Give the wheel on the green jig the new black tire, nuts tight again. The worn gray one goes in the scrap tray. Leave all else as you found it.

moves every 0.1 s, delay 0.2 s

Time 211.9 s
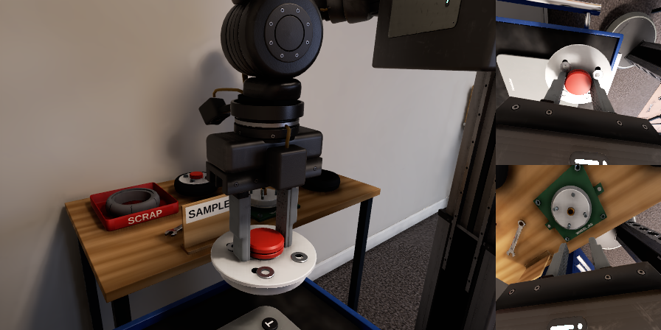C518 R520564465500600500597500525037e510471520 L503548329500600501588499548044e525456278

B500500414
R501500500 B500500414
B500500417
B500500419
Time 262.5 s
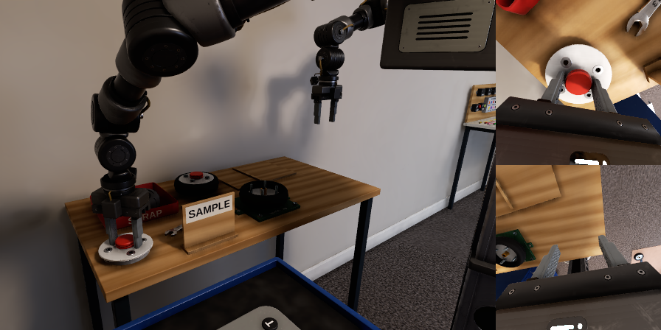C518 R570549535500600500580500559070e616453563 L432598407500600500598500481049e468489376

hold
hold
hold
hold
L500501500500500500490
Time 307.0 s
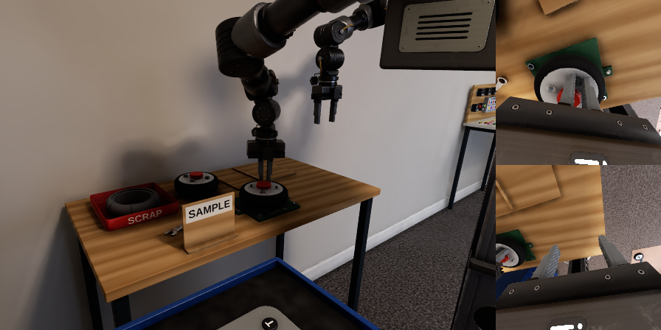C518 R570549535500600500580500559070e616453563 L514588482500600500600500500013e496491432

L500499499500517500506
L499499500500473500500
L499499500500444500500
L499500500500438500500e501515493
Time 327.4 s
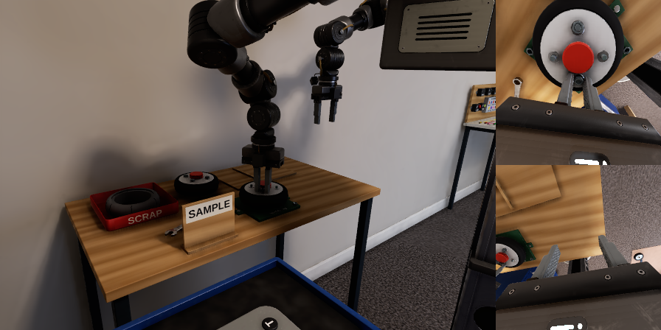C518 R570549535500600500580500559070e617453563 L512588463500600500596500471019e483487419

L501500500500484500500e501503500
L500500500500527500500
L499500500500555500500
L499500500500561500500e499484510
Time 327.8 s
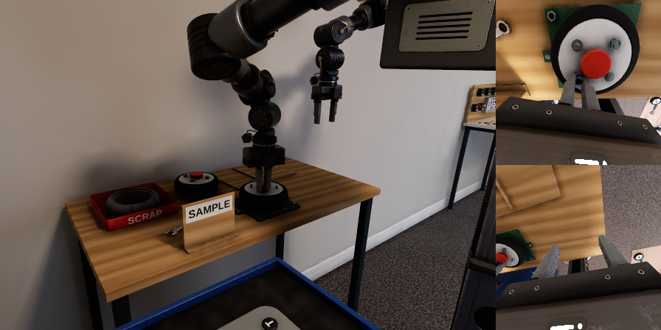C518 R570549535500600500580500559070e616453563 L512588462500600500594500534013e483492416

L499500500500561500500
L499500501500553500506
L499500500500516500500
L500500500500473500500e500506496
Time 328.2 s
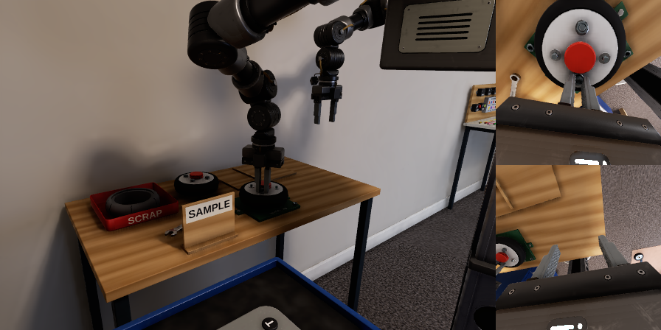C518 R570549535500600500580500559070e617453563 L512588463500600500591500459013e483486420

L501500499500445500500
L501500499500439500500
L502500499500438500500e501516491
L501500500500446500491
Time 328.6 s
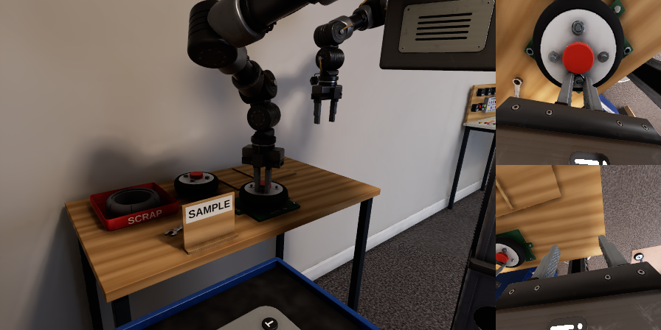C518 R570549535500600500580500559070e617453563 L512588463500600500596500472019e483487419

L500500501500484500500
L499500500500527500500
L499500500500554500500e499485509
L499500500500561500500
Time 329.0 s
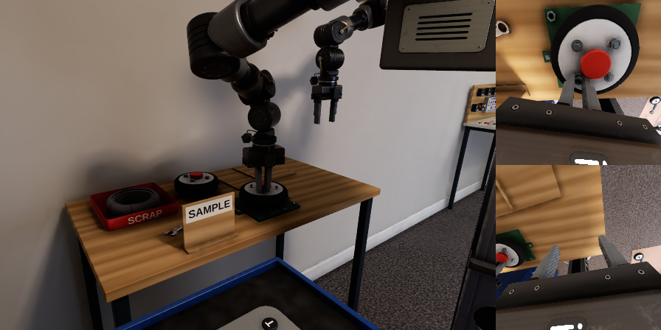C518 R570549535500600500580500559070e617453563 L512588463500600500594500534013e483492416

L499500500500561500500
L499500500500555500510e500484509
L499500500500516500506
L500500500500473500500
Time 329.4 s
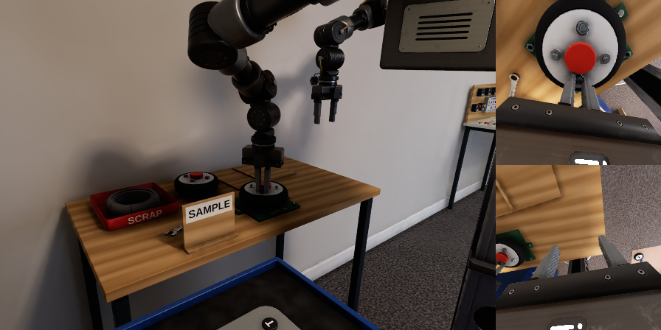C518 R570549535500600500580500559070e617453563 L512588463500600500592500460013e483486420

L501500499500445500500
L501500499500439500500e500515491
L501500499500438501500
L501500500500446501491
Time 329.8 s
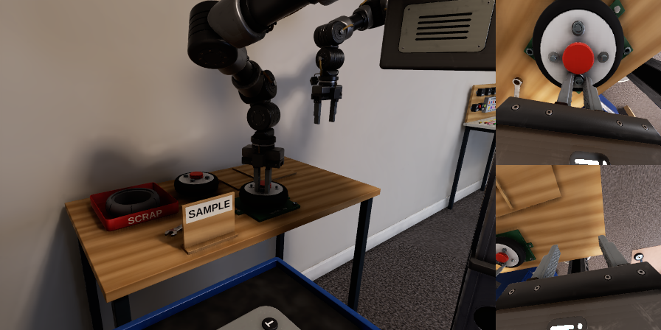C518 R570549535500600500580500559070e616453563 L512588463500600500596500472019e483487419

L501500500500485500500
L499500500500527500500
L499500500500555500500e498484508
L499500500500562500500
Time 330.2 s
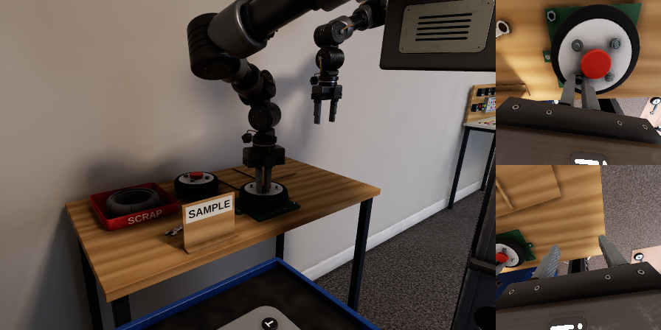C518 R570549535500600500580500559070e617453563 L512588463500600500594500534013e483492416

L499500500500561500500
L499500501500558500500e500483510
L499500501500539500500
L499500500500518500500
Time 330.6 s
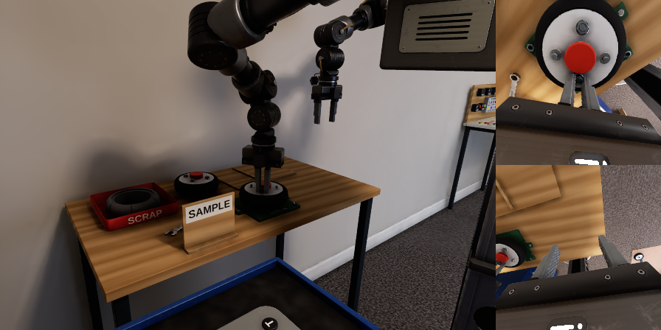C518 R570549535500600500580500559070e617453563 L512588463500600500592500460013e483486420

hold
hold
hold
L500500500
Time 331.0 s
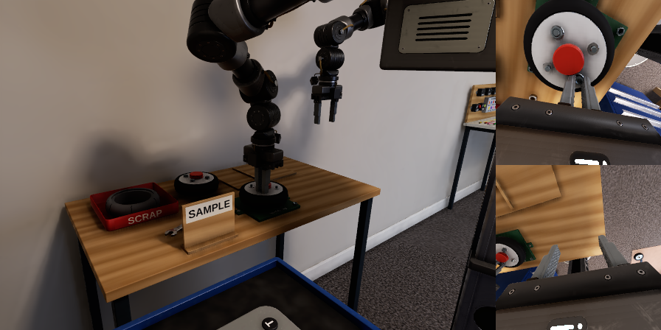C518 R570549535500600500580500559070e617453563 L511588463500600500572500431013e483483422

L500500500500487500506
L501500500500466500500
L501500500500448500500e500513492
L501500499500440500500
L501499500500438500500
